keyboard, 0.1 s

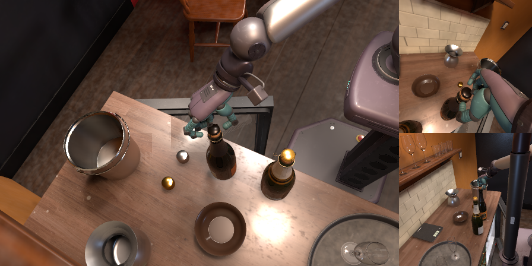R -59 636 262, 7 97 -25, -96 0 -29, 30, tips 16 16 107, 16 78 107, 6 44 72, -10 40 66, -22 39 59. Camera 1855, -13 92 38, 99 14 0

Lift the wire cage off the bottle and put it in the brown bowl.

> x6
